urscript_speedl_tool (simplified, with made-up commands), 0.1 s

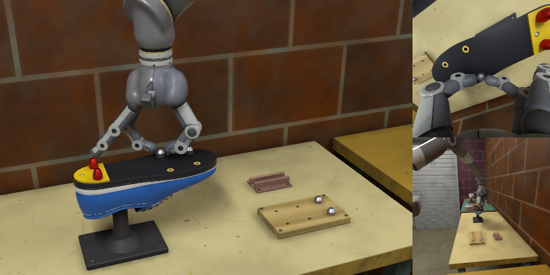R -94 450 945, 0 100 0, -99 0 16, 15, tips 0 -20 158, 30 118 163, 0 18 160, -30 120 161. Base. Camera 626, 0 41 91, 100 1 0

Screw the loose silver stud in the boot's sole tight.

speedl(in_tool([-0.004, 0.003, 0.002, 0.00, 0.00, 0.00]), a=5)
rq_move(231)
set_thumb([0.000, 0.000, 0.000])
set_index([0.000, 0.011, -0.009])
set_middle([0.000, 0.000, 0.000])
set_ring([0.000, -0.009, 0.011])
set_base([0.000, 0.000, 0.00])
